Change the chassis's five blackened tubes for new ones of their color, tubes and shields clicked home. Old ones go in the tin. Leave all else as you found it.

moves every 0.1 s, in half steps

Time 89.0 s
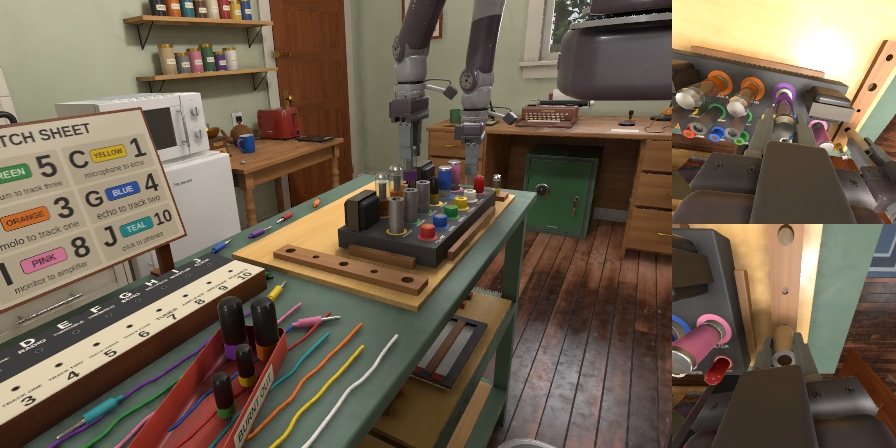C521 R584574525500600500539500592028e595450508 L539554494500600500556500583031e556451444

hold
hold
hold
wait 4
R499496496 L499498496
R497496495
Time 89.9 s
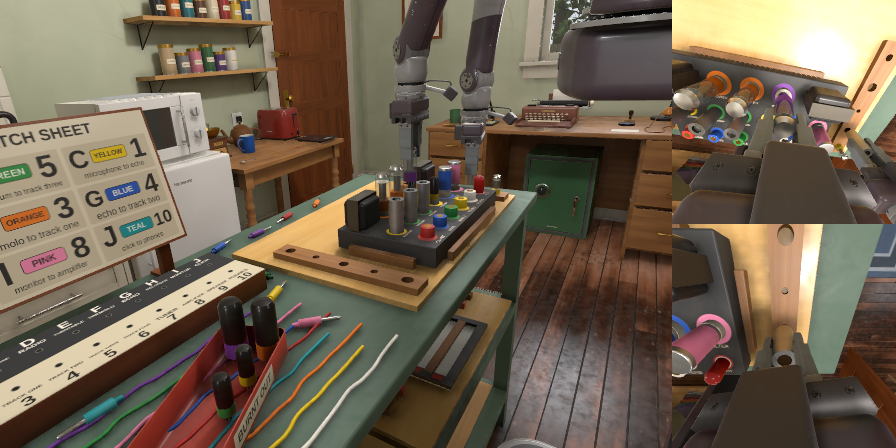C521 R584574525500600500539500592028e595450508 L539555493500600500556500583031e556451444

R499498496 L499498496
hold
hold
L501506496
L502516494
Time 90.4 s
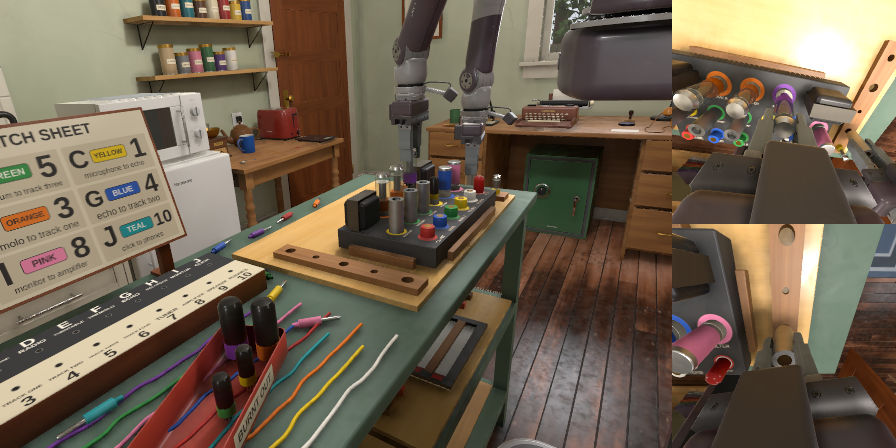C521 R584574525500600500539500592028e594450508 L539556493500600500556500583031e555451444

L501520496
L501518498
L501518496
L501518496
L501518496
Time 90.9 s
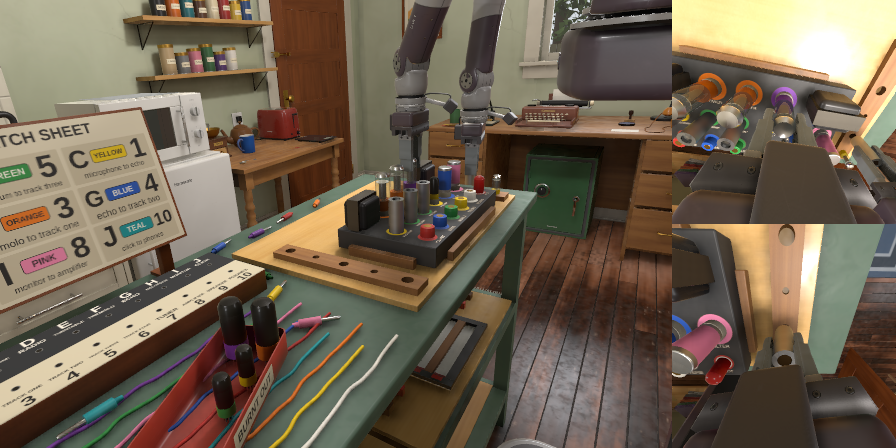C521 R584574525500600500539500592028e594450508 L539561493500600500556500583031e555456445

L501516496
L501520496
L499524496
L501524496
hold
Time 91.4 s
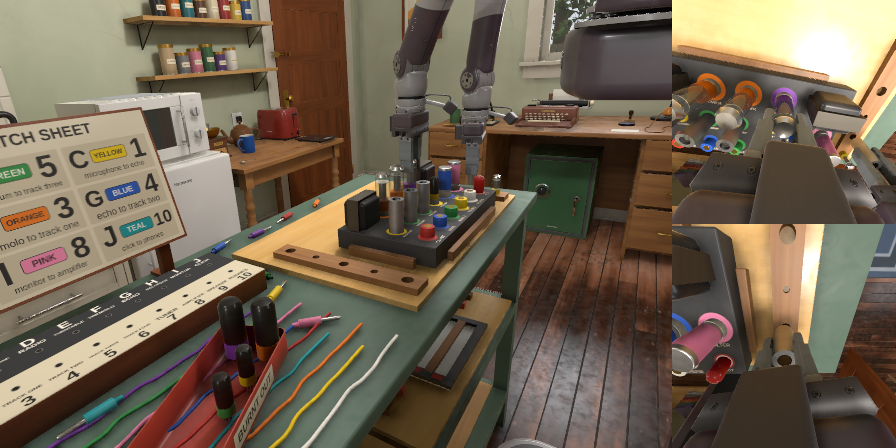C521 R584574524499600500539500592028e594450508 L539562493500600500556500583031e555458445

hold
L501510496
L501496496
L501494496
hold
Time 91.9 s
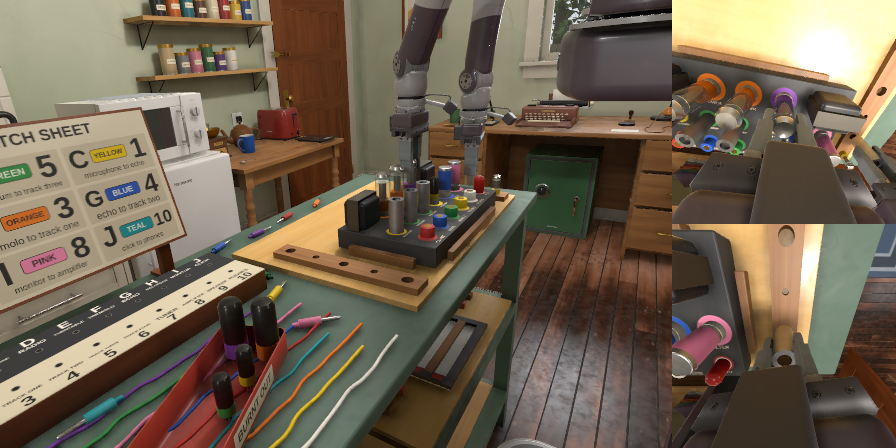C521 R584574525500600500539500592028e594450508 L539562493500600500556500583031e555456445

hold
hold
R501504496 L501494496500500500515
R501510496
R501516498
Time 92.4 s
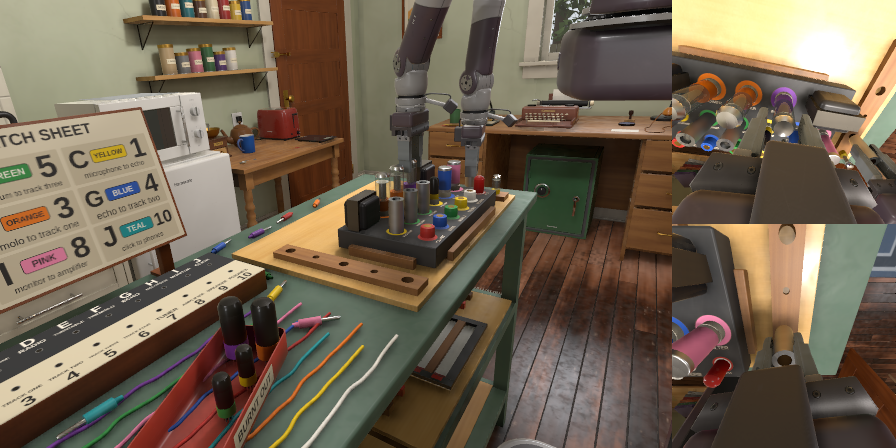C521 R584576525500600500539500592028e594451508 L539561493500600500556500583046e555456445

R501518498
R501516498
R501510498502500501513 L501496498
L501476498
R501500496500500500500 L501452496
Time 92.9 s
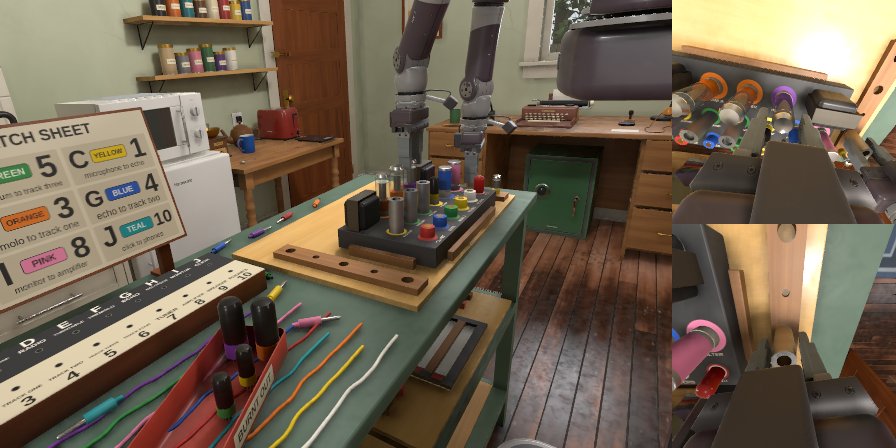C521 R584579525499600500539500592041e594454509 L539558493500600500556500583046e555454445

R501498496 L503438492
L506440487500500500494
L520464471
R501494498500502500500 L534496455
R501478498500508500500 L542526444
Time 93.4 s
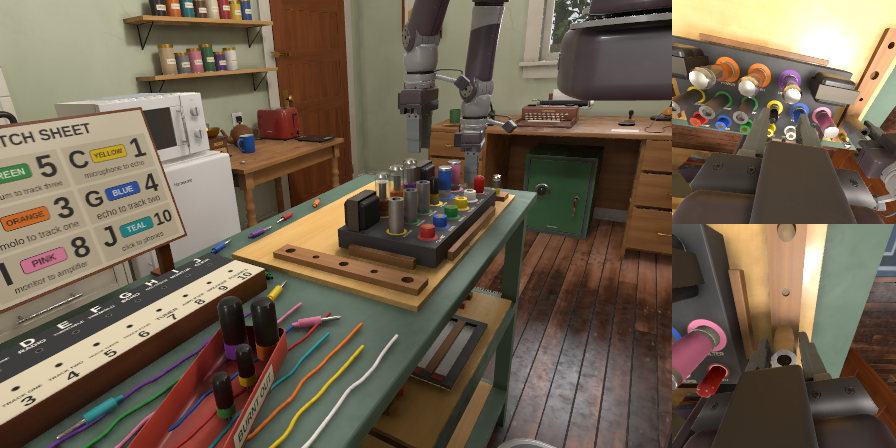C521 R584578525500600500540500592041e594454509 L544550486499600501556500583040e558442441

R501458498500514500500 L540544444
R499440497500516500500 L530546455
R502432494500516500497 L520538471
R515448488500510500497 L510522484
R528472480500506500500
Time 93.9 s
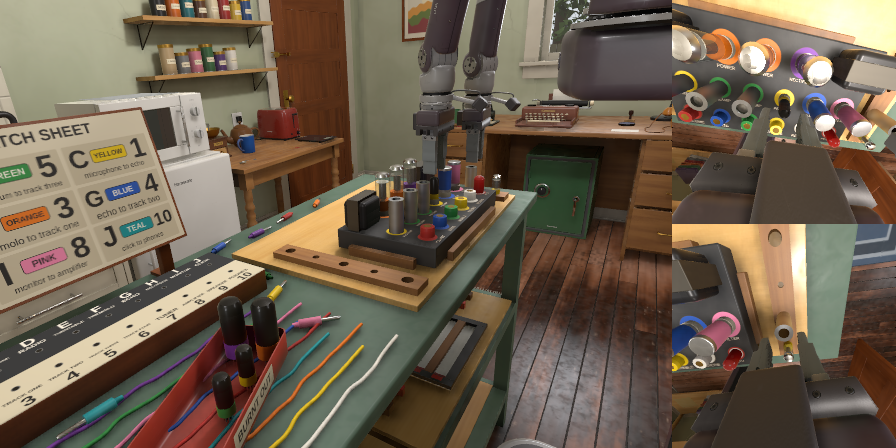C521 R586565523499600500551500586038e596441506 L550559478499600500556500583040e560444442

R546502469500508500500 L501498496
R555522462501512498500
R549528466501510498500
R534522475
R515512486e509512499 Le499502502
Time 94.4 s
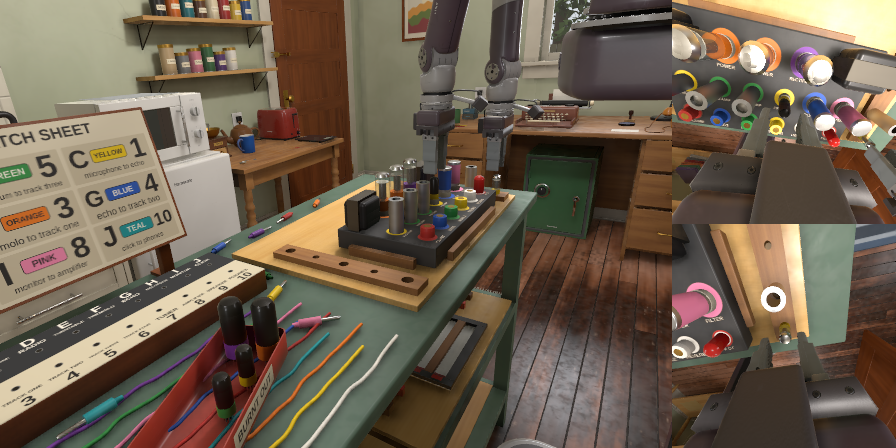C521 R597570516500600500557500582038e601443507 L550559478499600500556500583040e560444442

R505502491e503506497
Re503500499
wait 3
R501498498
hold
hold
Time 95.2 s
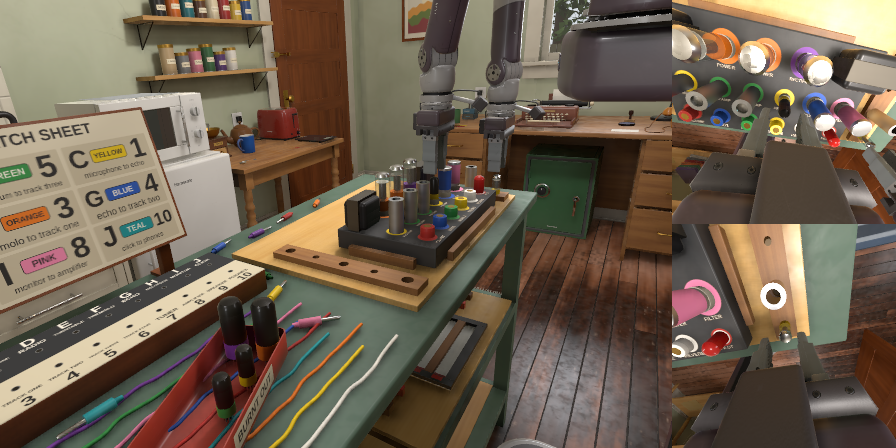C521 R597570516500600500557500582038e601444507 L550559478500600500556500583040e560444442

R503510499e494510517 L501510498e501502498
R504524499e491524520 L503524499
R504540499e492540523 L503540499
R503546497e489548521 L501546498
R501536496e493538515 L501536498e498522506
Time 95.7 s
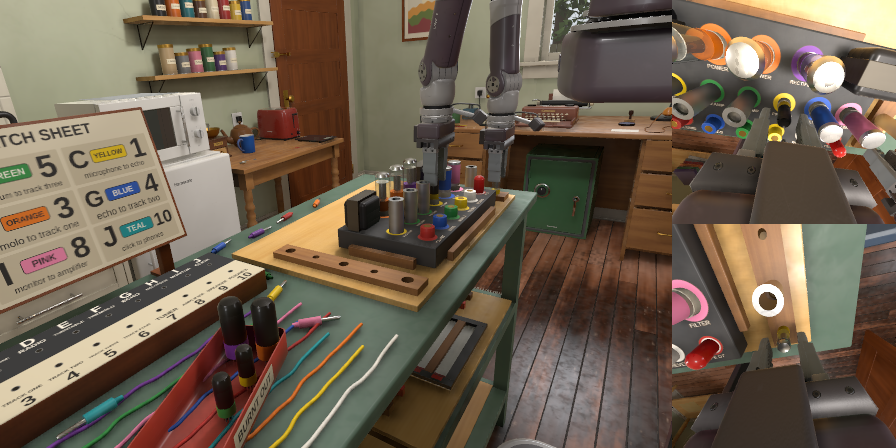C521 R598578516500600500557500582038e599451511 L550567479500600500556500583040e560450444

R501524496 L501524496
R501512498 L501512496
R501506496 L501506496
hold
hold
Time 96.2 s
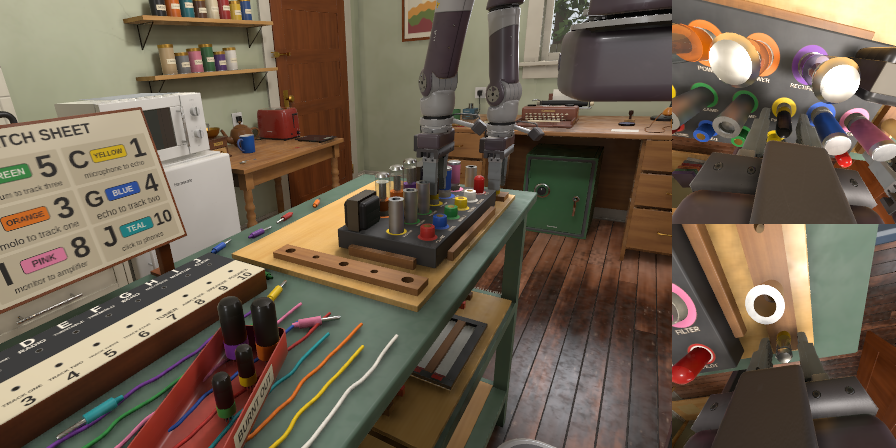C521 R598582516500600500557500582038e599455512 L550571479500600500556500583040e560454445

R499498497500500500462 L499498497500500500461
hold
R501498498
hold
R501496498
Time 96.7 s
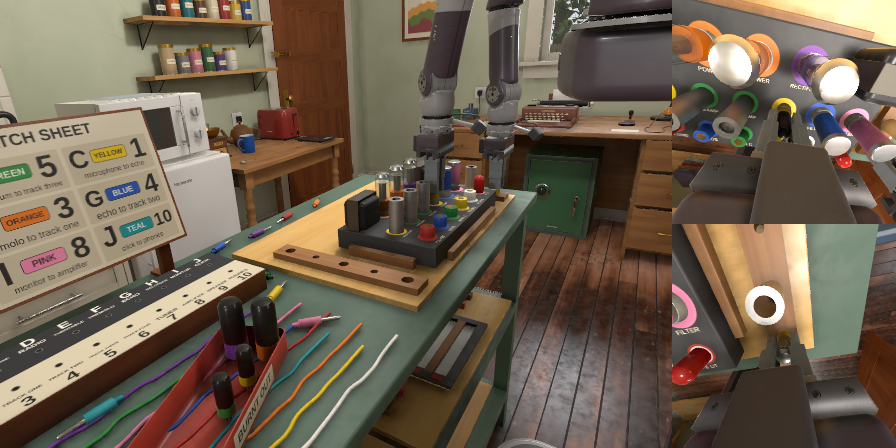C521 R598582516500600500557500582019e599455512 L550571479499600500556500583020e560454445

R501486498 L501488498
R497472495 L499474496
R487452487 L497450491
R474434477 L493432483
R459422465 L488424473
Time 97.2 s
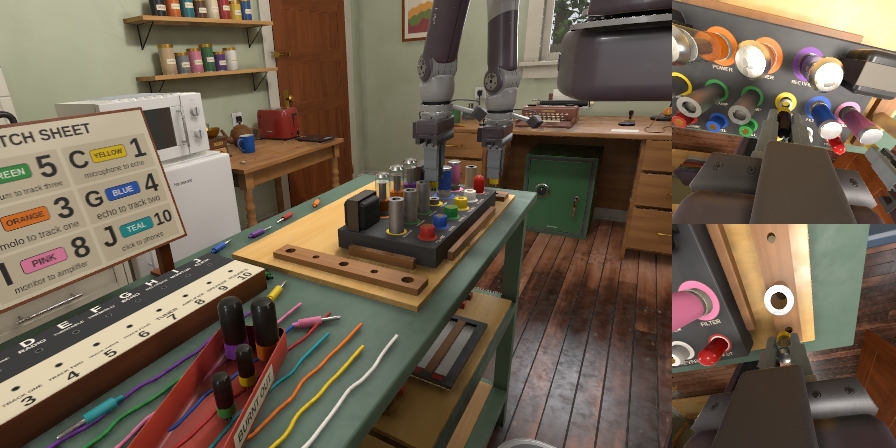C521 R595573514500600501557500582019e597446508 L549562477499600501556500583020e559445442

R446418454e471426435 L481430462
R437420449e475430424 L471448448
R435422449e480434422 L463466435
R431432447 L455482421
R427448442 L450492409
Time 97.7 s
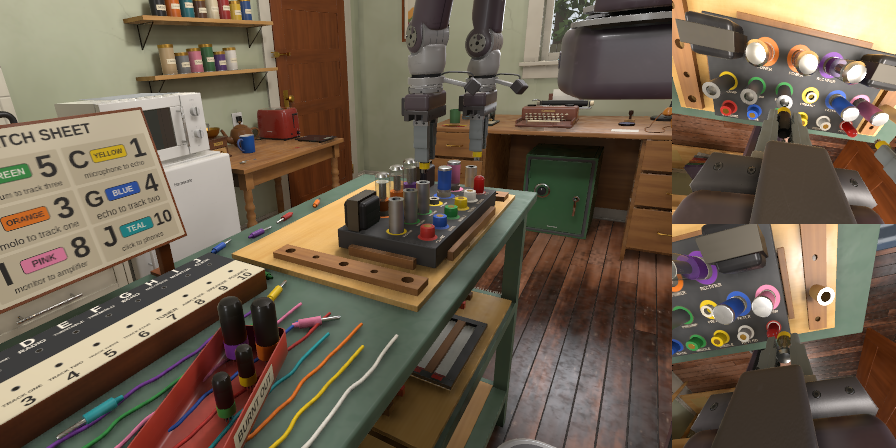C521 R578552502500600501557499582019e590428489 L540550463500600501556499583020e553431433

R420470435 L446498404
R415486431 L445498401
R422504436 L443500401
R432518444 L445500401
R446540454 L445502401
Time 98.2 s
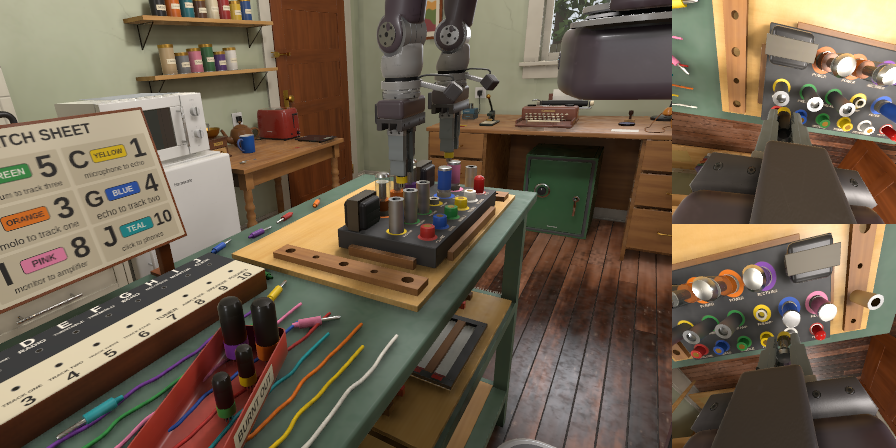C521 R557550486500600501557499582019e578428475 L525549438500600501556499583020e540426420

R458556463 L446504404
R469558473 L446506404
R480550483 L446506402
R492530491 L446508402
R499510496 L446508402
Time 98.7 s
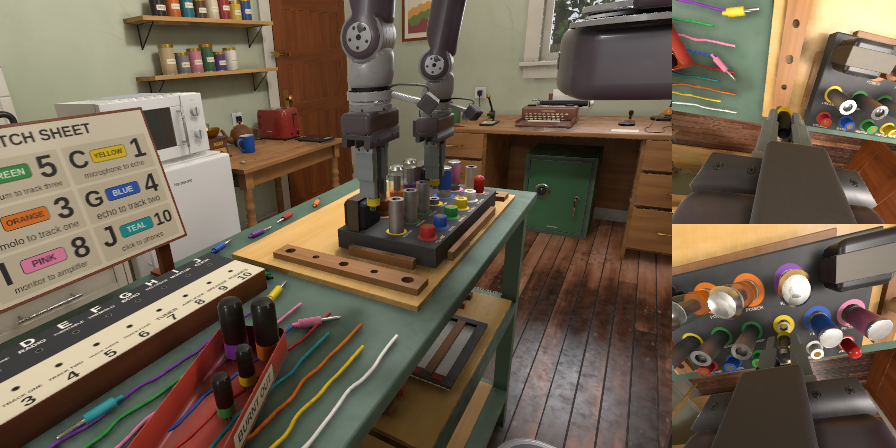C521 R549563480500600500557500582019e570440472 L510551412500600501556499583020e526427403

R503500499 L446508402
L446508402
L446510404
L446510404
L446508404
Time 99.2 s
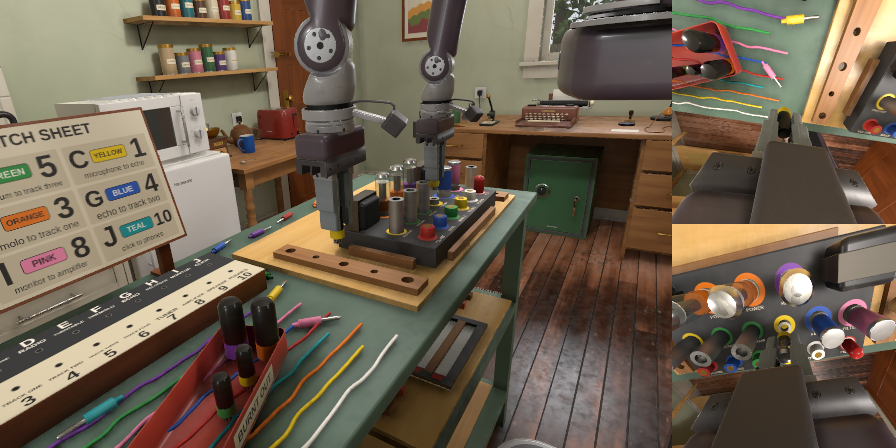C521 R549563480500600500557500582019e570440472 L495554387501600501556498583020e516430382

L446508404
L446508402
L446508404
L446508404
L446508404497500503500
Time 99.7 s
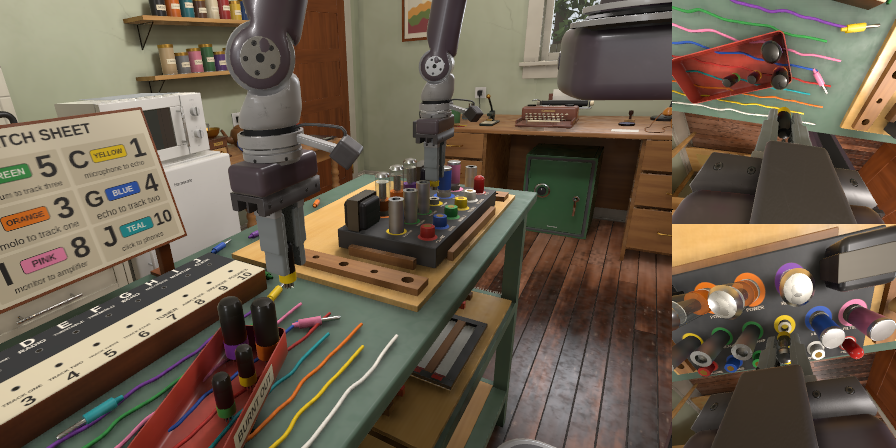C521 R549563480500600500557500582019e570440472 L480556361501600502556498583020e511437364

L446508404
L446508404497500501500
L448508404
L448506409
L458504425
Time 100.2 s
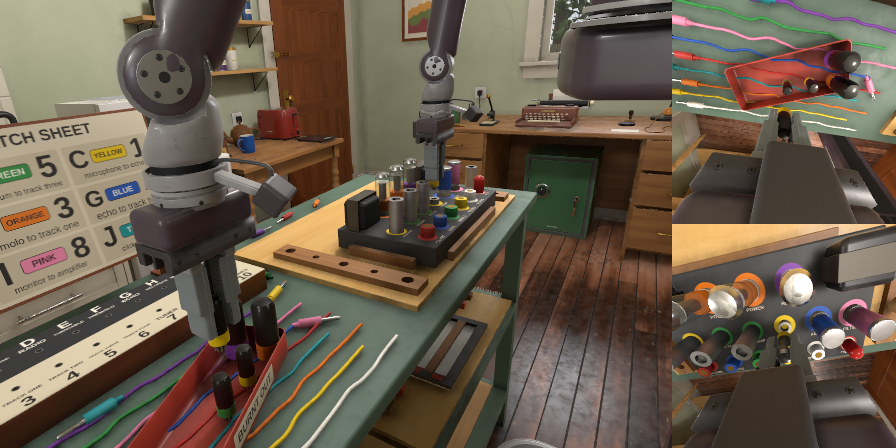C521 R549563480500600500557500582019e570440472 L466559336500600501556499583020e508448349

L470504446
L484500471
hold
hold
hold
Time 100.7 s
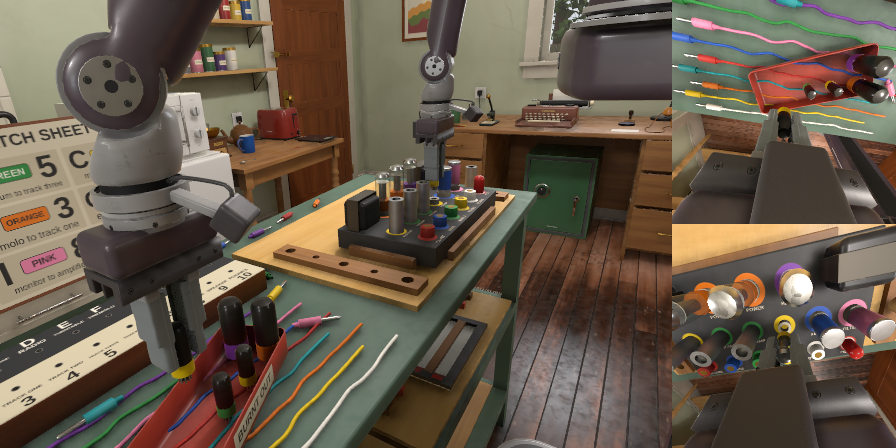C521 R549563480500600500557500582019e570440472 L461559329500600500556500583020e507453345

hold
hold
hold
L504498501
R505500504 L505498504
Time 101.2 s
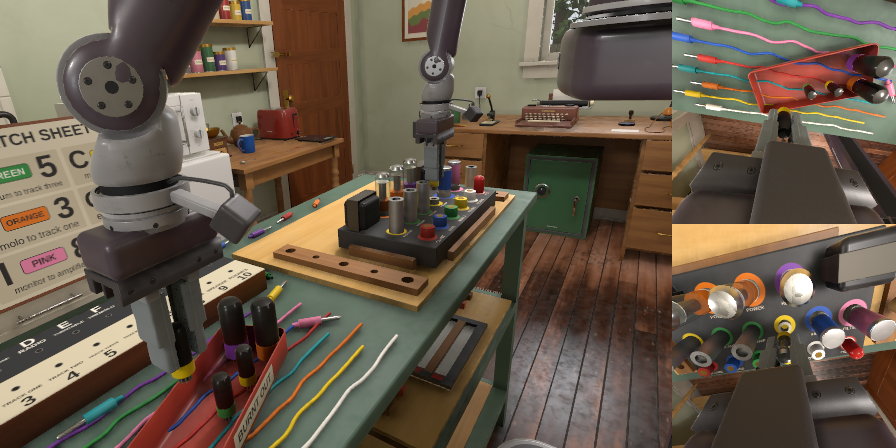C521 R549563480500600500557500582019e570440472 L461560329500600500556500583020e507453345

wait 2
R502498501
hold
R502500501
R504506501
R504514501
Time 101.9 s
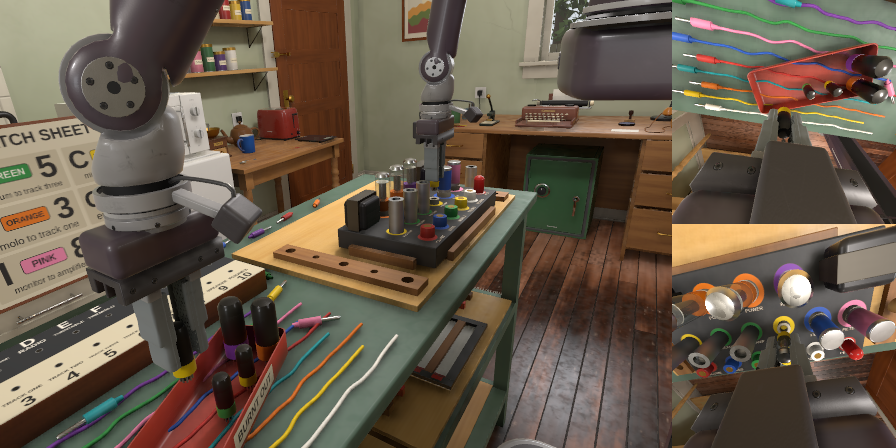C521 R550564480500600500557500582019e570441472 L461560329500600500556500583020e507453346

R502518501
R502518501
R504518501
R504520501
R502518501
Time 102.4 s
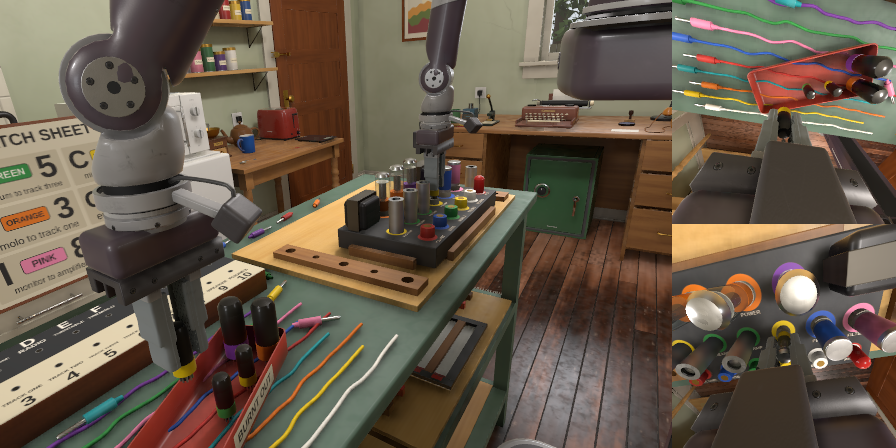C521 R549569480500600500557500583020e568446473 L461560329500600500556500583020e507453346

R504518501
R504516501
R504518501
hold
hold
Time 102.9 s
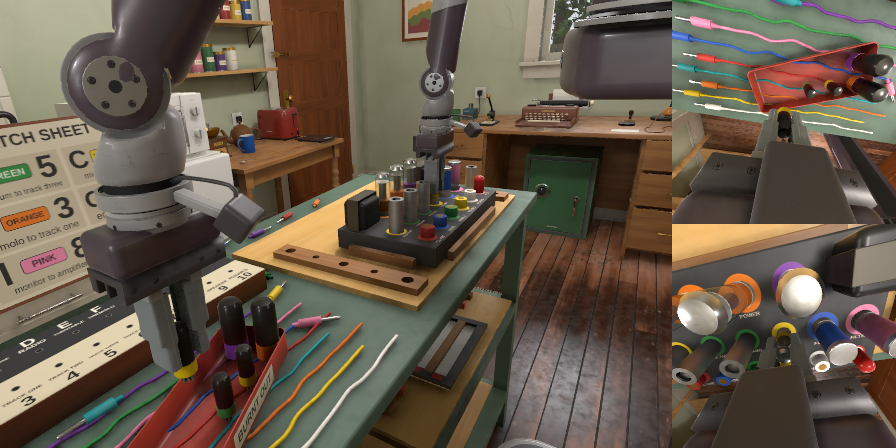C521 R549571480500600501556500583020e568447473 L462560329500600500556500583020e507453346

R504506501 L499498504
R504496501
R502494501
hold
hold
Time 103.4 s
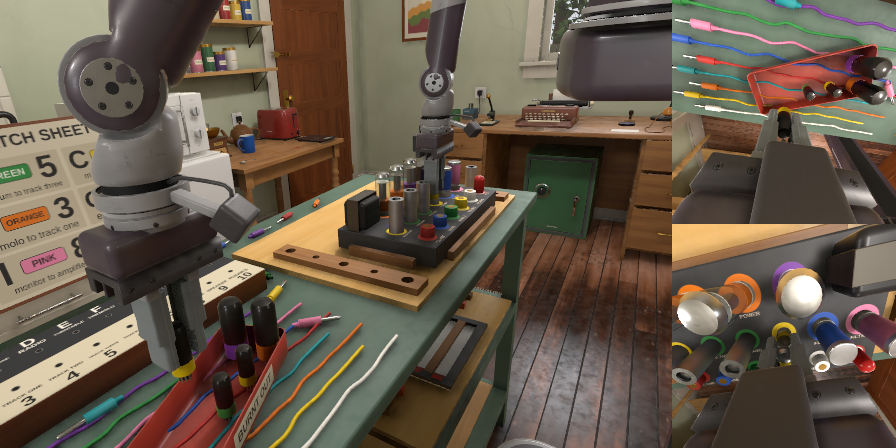C521 R549571480500600500557500582020e568447473 L461560329500600500556500583020e507453346

hold
R502494501500500500514
hold
hold
hold
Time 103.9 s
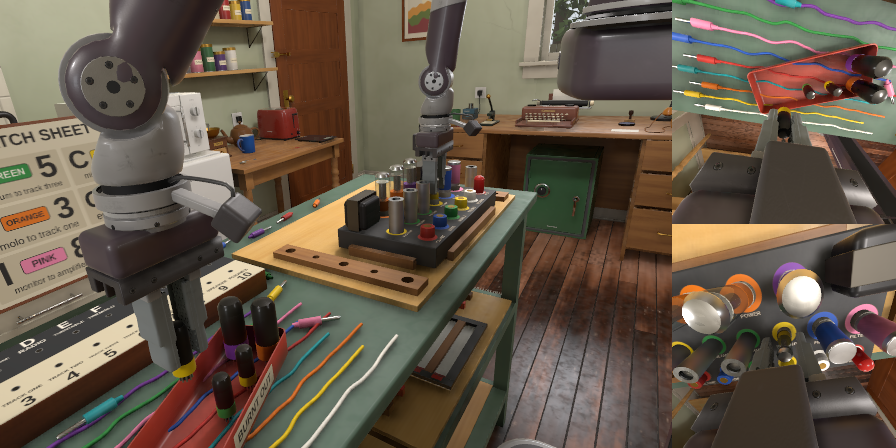C521 R549570480500600500557500582034e568446473 L461560329500600500556500583020e507453346

R504496501
R504474501500496500500
R504450501500494500500
R506438502500494500500
R510438508500494500512
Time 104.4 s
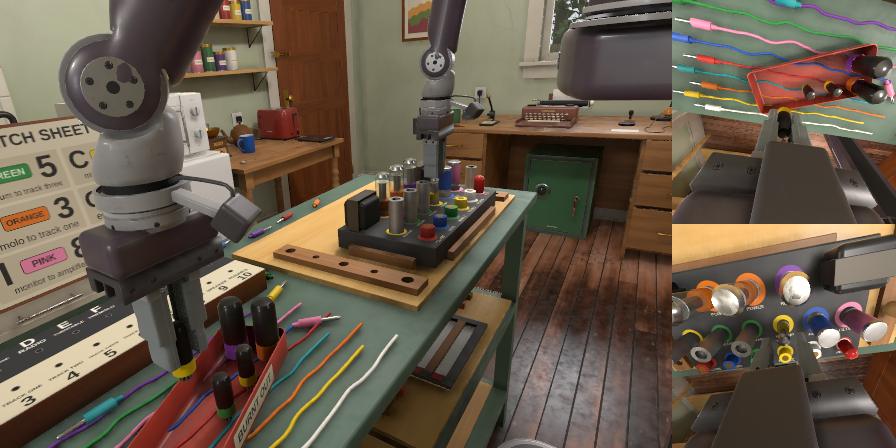C521 R550560480499600501553500585034e571438472 L461560329500600500556500583020e507453346

R525454532500492500500
R542474556498494499500
R557490574498494499500
R564500585500494500500
R566504587501494498500
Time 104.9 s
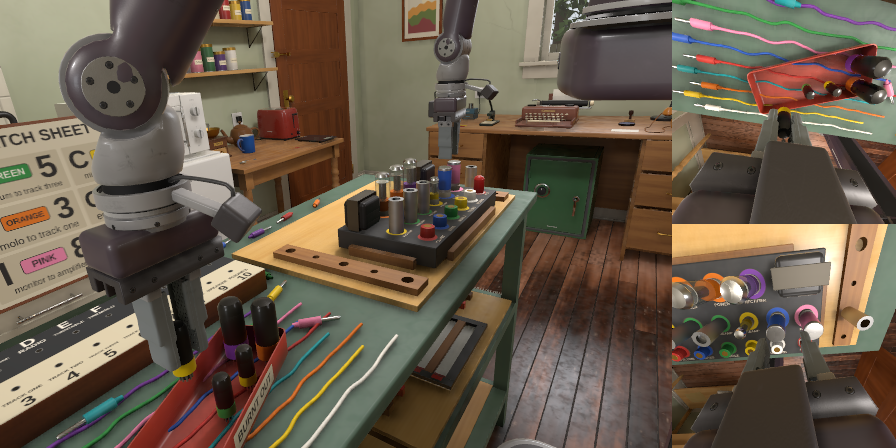C521 R563555498499600500548501588046e580432483 L461560329500600500556500583020e507453346

R566504586501494498500
R565508583502492501500
R562514580502492501500
R559528577503494499500
R554540571503494499500
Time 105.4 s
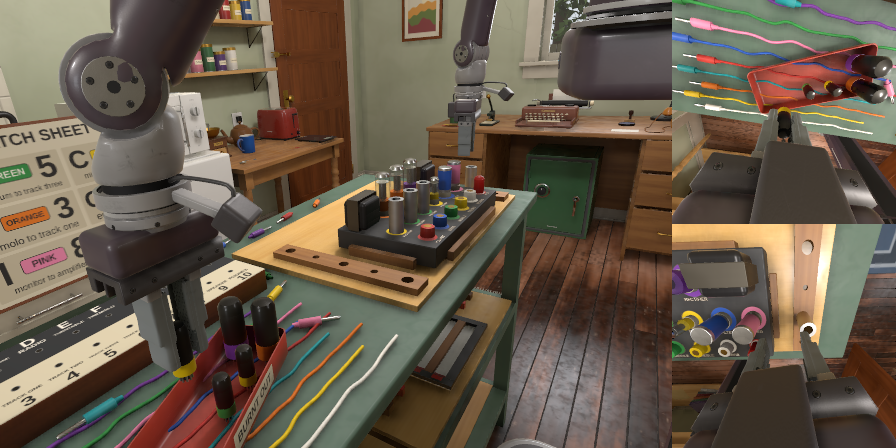C521 R579560518499600500542500591046e592436499 L461560329500600500556500583020e507453346

R543542555501494498500
R530536537500494500500
R517522518502496501500
hold
hold
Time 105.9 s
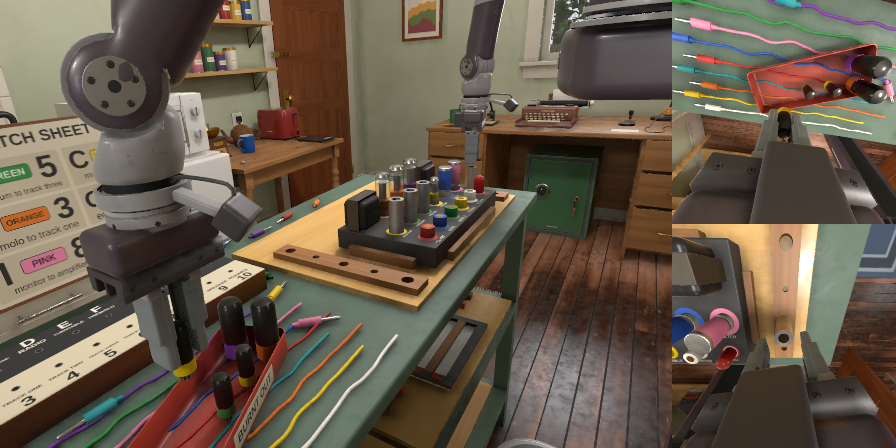C521 R584566525499600500539500592046e596443506 L461560329500600500556500583020e507453346

hold
R502500501
hold
hold
hold
R502510501 L505508497
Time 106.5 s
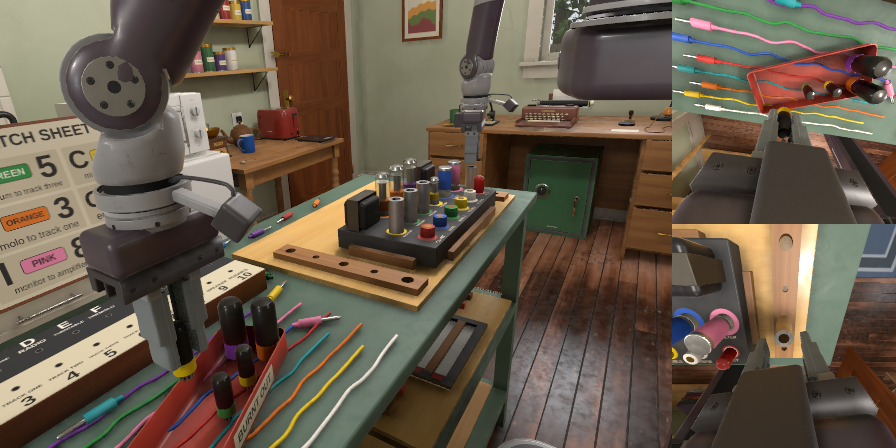C521 R584566525500600500539500592046e596443506 L461560329500600500556500583020e507453346

R502524501 L508522496
R502544501 L507540498
R502554501 L504550501
R504544501 L502556501
R504526499 L502558501
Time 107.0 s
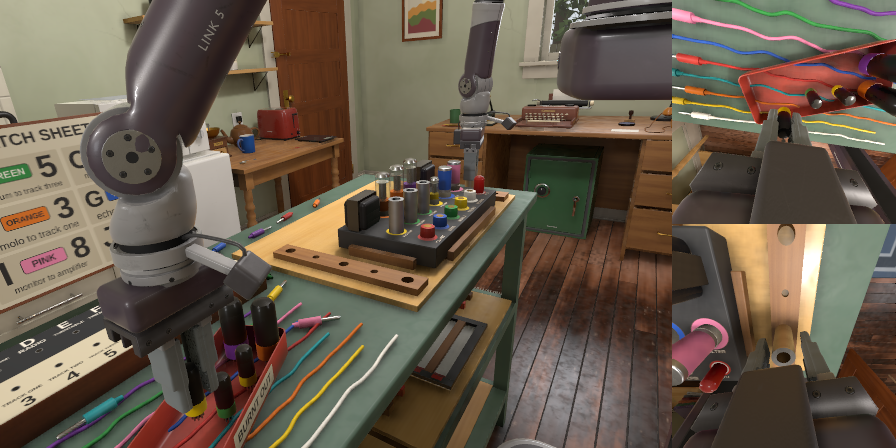C521 R584578525500600500539500592046e594453509 L462573329500600500556500583020e506463345

R503514499 L504558499
R502506501500500500460 L504554499
R502502501500500500460 L503540499
R502500501500500500460 L502526501
R502500501500500500490 L502514501
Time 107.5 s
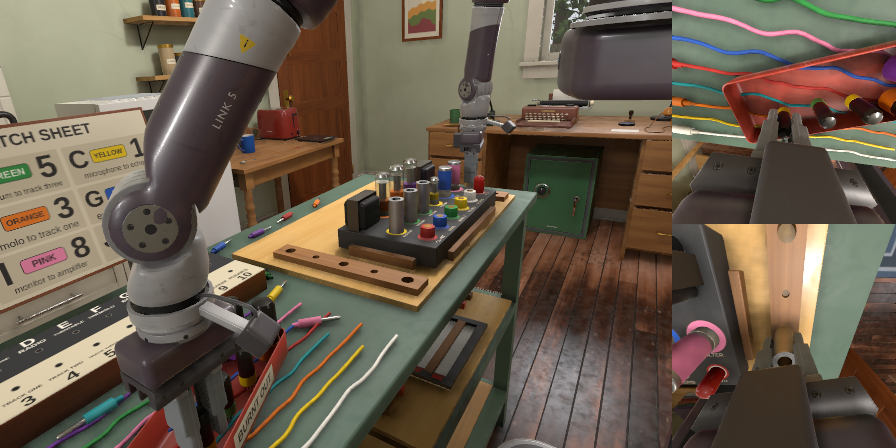C521 R584579525500600500539500592028e594455509 L462584329500600500556500583020e506476345

R502500501500500500490 L502508501500500500513
R502500501500500500490 L504504501500500500500
hold
hold
R503498499
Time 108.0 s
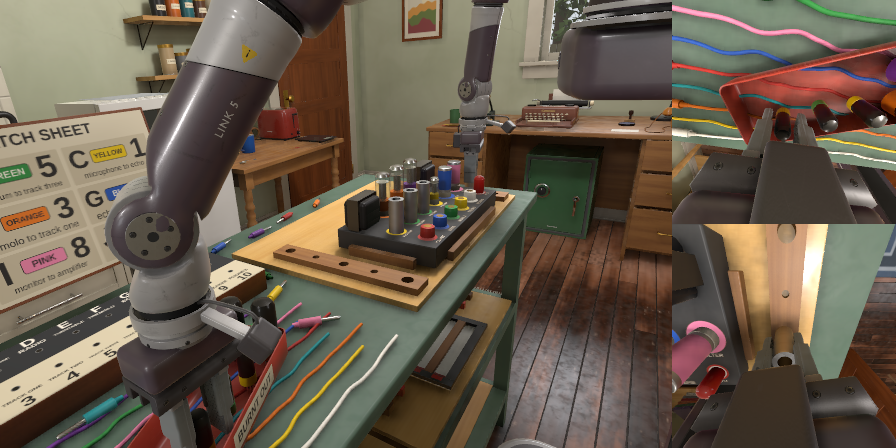C521 R584579525500600500539500592028e594455509 L462586329500600500556500583033e506477345

R503490499
R501478498
R496460492
R491444484 L502492501
R482428473 L502472501
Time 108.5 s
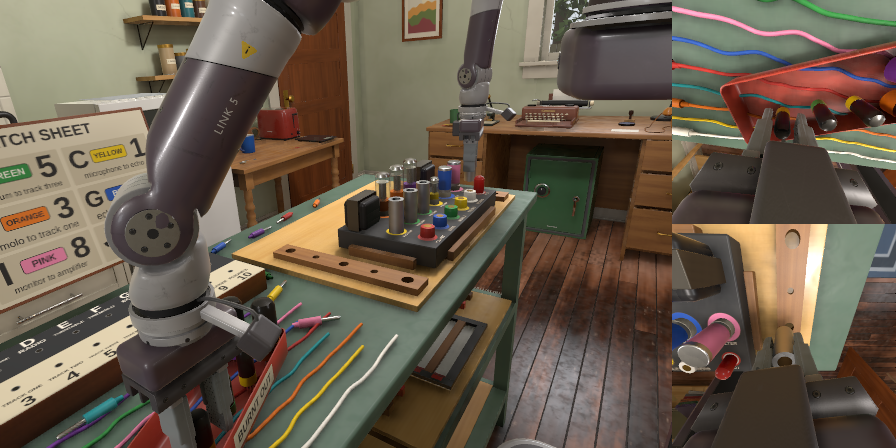C521 R582569523500600500539500592028e594447506 L462584329500600500556500583033e506477345

R476418465 L502450501
R473418461 L504434501
R470424458 L509430510500500500540
R467440453 L525436534500500500540
R463458446 L538446557500500500540
